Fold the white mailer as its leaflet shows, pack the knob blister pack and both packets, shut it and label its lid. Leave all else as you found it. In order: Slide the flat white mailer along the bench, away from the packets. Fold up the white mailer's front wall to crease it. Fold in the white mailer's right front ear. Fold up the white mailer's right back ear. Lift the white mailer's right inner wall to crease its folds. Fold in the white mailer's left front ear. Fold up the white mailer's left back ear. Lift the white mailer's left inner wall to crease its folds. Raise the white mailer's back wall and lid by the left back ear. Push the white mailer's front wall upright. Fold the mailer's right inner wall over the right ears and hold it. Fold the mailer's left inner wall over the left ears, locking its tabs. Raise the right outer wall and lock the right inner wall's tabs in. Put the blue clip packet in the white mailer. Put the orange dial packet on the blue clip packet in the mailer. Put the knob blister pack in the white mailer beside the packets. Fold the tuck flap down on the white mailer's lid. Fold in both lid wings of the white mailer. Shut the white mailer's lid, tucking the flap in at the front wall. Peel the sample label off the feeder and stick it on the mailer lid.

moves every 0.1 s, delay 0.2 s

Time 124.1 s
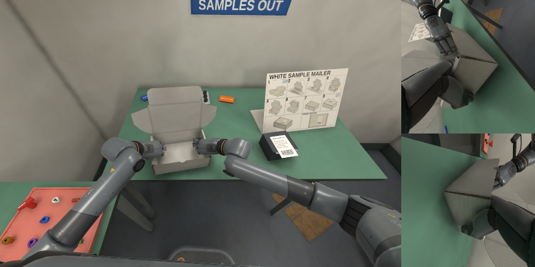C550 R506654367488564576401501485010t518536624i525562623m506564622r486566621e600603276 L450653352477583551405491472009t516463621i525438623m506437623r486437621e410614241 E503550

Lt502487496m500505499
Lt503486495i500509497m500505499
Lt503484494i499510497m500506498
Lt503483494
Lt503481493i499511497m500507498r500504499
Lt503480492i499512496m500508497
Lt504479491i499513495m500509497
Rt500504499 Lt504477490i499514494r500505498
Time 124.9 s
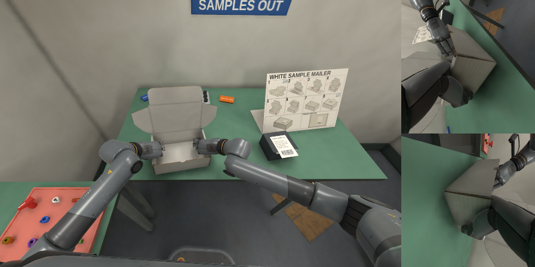C550 R506654367489564576401501485010t518536623i525562623m506564622r486566621e600603276 L450653352478582552404492472004t516461622i525442624m506441624r486440620e410614241 E503550

hold
Lt504475489i499515494m500510496r500505498
hold
L502503502501500500500t505473488i499516494
L502502502507501500500t504477490i499514495
L501501502514503500500t504481492i499511495m500508496r500504499
L500501502517504500500t503484494i500509496
L500501502518503500500t502486495i500508497m500507497r500503499
Rt502505498i500501500 L500504503516503500500t500487495i500506498m500506497
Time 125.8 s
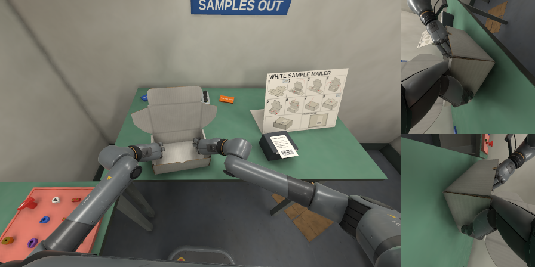C550 R506654366489563577401501485011t517535624i525561623m506564622r486566621e600603276 L450653353480574564403496475004t518462622i525442623m506441624r486440620e410614235 E503550

L500508503513503500500i500505499m500505498
Rt503506498 L500512503t498487496m500504498
L501515502505502501500t498488496
L501515501504502501500t498489496i500504498r500501500
Rt502507498 Lt500487495i500505498m500503499
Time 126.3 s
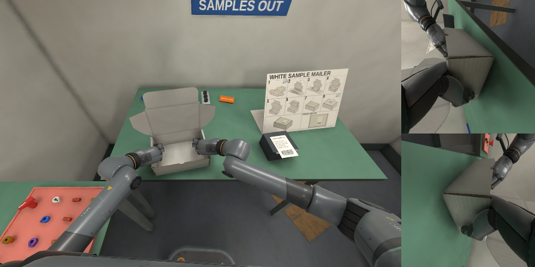C550 R506654367490563577401501486012t519535623i525562623m506564622r486566621e599605275 L450654354482564574403500476005t518463623i524442624m506442623r486441620e412614231 E503550

L501513501
hold
Rt500507498 Lt500490497i500504499m500502499
L502514500t500497499i500501500m500501500r500501500
L502516500t500501500i500499500m500499500r500499500
Rt500507498 L502518500t500501500r500498500
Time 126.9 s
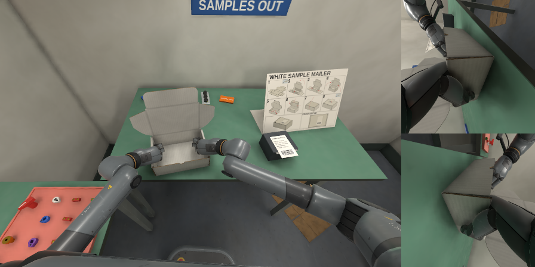C550 R506654367490563577401501486011t520535623i525562623m506564622r486566621e599605275 L450654354482566573403500475005t518464623i525442624m506441624r486441620e412614232 E503550

Rt500507498 L501519499t499501500i500498500m500498500r500497500
L501520499t500501500i500497500m500497500r500497500
Rt500507498 L500522499t499504500i501495500m500494500r500495500
Rt499507498 Lt499506500i500495501r500495500
Lt499506500i500496501m500496501
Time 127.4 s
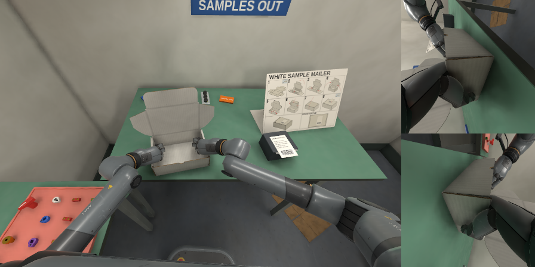C550 R506654367491564576401502487010t520536623i525562623m506564622r486566621e599605276 L450655355483565574403501476012t518468623i525439624m506439624r486438620e411614232 E503550

Lt499503500i500497501
Li500498500
R506510503t498501500i500503502m500501502r500498500 Lt500497500i500503500m500503500r500502500
R505507502499495502500t498499500i500501502m500499502r500496500 L498515500502502501500t500495500i499506500m500505500r500504500e492495496
R503504502495494501500t498498500i500499501 L498510499499502501500m500505500e488493500
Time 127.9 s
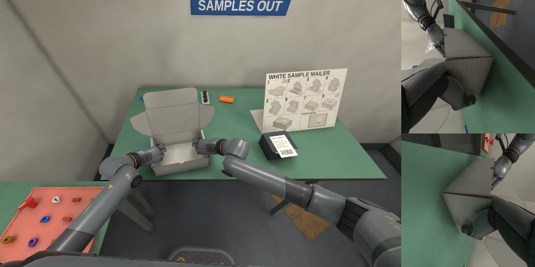C550 R506654367491564576401502486011t519536623i525563623m506564623r486566621e599604276 L450655355482566573403501476022t517473623i525434625m506434625r486434620e411614233 E503550

R502499503494495500500i500496500m500496500r500496500 L498503501498502500500t500496500i499506500m500505500r500504500e484489503
R501495501494495500500i500495500m500495500r500496500 L498496501497502499500t500497500i499506500m500505500r500504500
R499492499493495500500t500501500i500499500m500500499r500495500 L498490500496502498500t500497500i499506500m500505500r500504500
R498491498493497499500t501506499i500498499m500500499 L498488498495502497500t500496500i500502499m500501499r500504500
R500493503495500499500t501507498i500497498m500500499r500499500 L500490507497503498500t500496500i500500499r500504500
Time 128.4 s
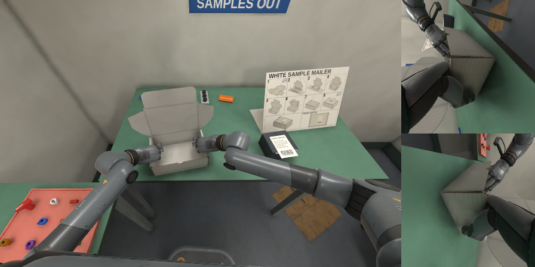C550 R503653363486574566402500479011t517534623i525561625m506561625r486560621e598592281 L447653351484574565403499477008t517467623i524442626m506442625r486440621e402611231 E503550

R505496509498503499500r500499500 L504496518499505499500t500498499i500505498m500502499r501507500
R510499515500505500500t500506498m500499500r500498499 L509500526500506500500t500494498i499508498m500504499r500501500
R513501516500505501500i500498500 L512501527500505500500t501492497r500501499
R511502510500503501500 L510500517500503500500i500505499r500501499
Lr500501500
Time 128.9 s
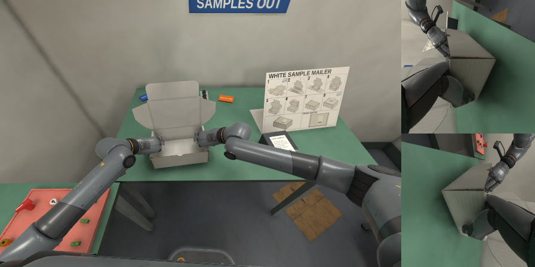C550 R506651369490577563401500484007t517537623i525560624m506561624r486559621e599589286 L450651360490577563401500484006t517467624i524445625m506444624r487444621e400609242 E503550

hold
Rm500499500 L498500496501500500500
hold
Ri500498499
R501501499500501500500 L502501499
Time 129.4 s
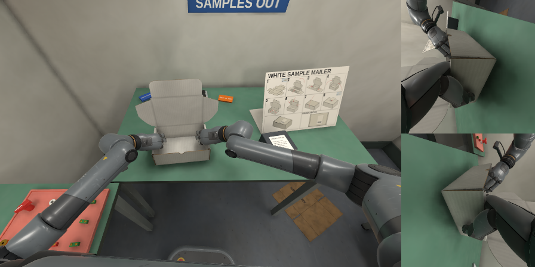C550 R507651371490577563401500485007t517537623i525560624m506561624r486559621e598589286 L450651363491577564401500486006t517467623i524445625m506444624r487443621e400609247 E503550

L502501498
hold
hold
hold
hold
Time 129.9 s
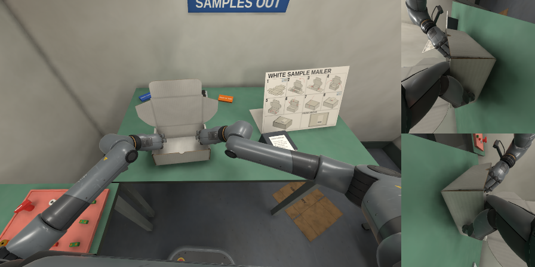C550 R507651371491577563401500486006t517537623i525560624m506560624r486559621e598589285 L450651362491577564401500486006t517467623i524445625m506444624r487444621e400609246 E503550

Rt500503499i500499500r500499500 Lt500496499i500502499m500501500
Rt500501500i500500501r500499500 Lt500499500i500500501m500500501
Rt500499500i500501500m500501500r500501500 Lt500501500i500499500m500499500r500499500
Rt500498500i500502500m500502500r500502500 Lt500501500i500498500m500498500r500498500
Rt500498500i500502499m500503500r500503500 Lt500502499i500498499m500497499r500497500
